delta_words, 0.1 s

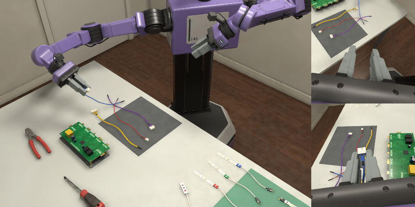R -300 777 970, 76 48 -44, -51 0 -86, 15. L 124 675 1057, -78 63 2, 3 0 100, 30. Camera 931, -3 66 75, 100 4 0

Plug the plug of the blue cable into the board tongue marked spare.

R left 47 down 44 near 4 cw 7 close 15 L near 1 tipaway 0
